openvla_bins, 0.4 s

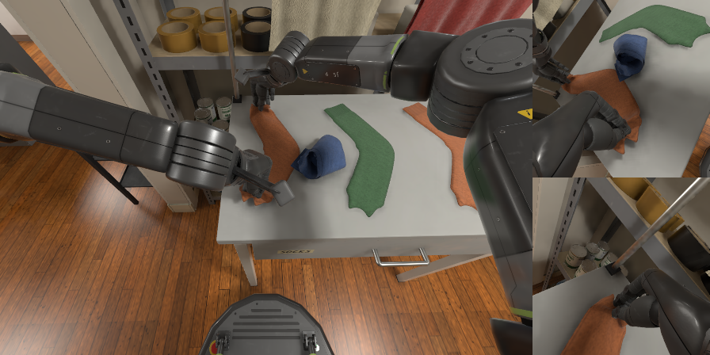R -19 -218 633, -4 51 86, -45 -78 44, 0, tips 16 42 126, 22 54 127, 7 51 127, -12 47 122, -27 49 110. L -22 34 458, -4 63 78, -48 67 -57, 0, tips 12 -49 122, 21 -48 125, 2 -50 125, -13 -47 122, -28 -49 109. Base. Head 0 46. Camera 1254, 0 -57 -82

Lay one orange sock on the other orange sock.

128 125 121 136 125 130 0 128 128 128 128 128 128 128 128 128 128 128 128 128 128 128 129 124 121 121 125 130 0 128 128 128 128 128 128 128 128 128 128 128 128 128 128 128 128 128 128 128 128
